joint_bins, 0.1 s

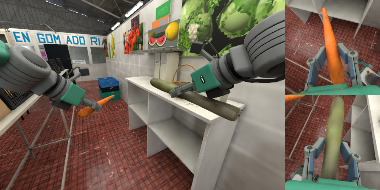R joints 154 51 62 134 85 53 68, 440 -178 1430, 76 32 -57, 39 -92 0, 36. L joints 166 8 19 117 33 -12 124, 519 113 1360, 56 -44 -71, -62 -79 0, 23. Torso joints 496. Base. Head -8 20. Camera 132 -15 1540, 93 -13 -34, -14 -99 0

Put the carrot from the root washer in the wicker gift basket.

128 128 128 128 128 128 128 58 129 128 128 129 128 128 128 0 128 149 130 127 128 128
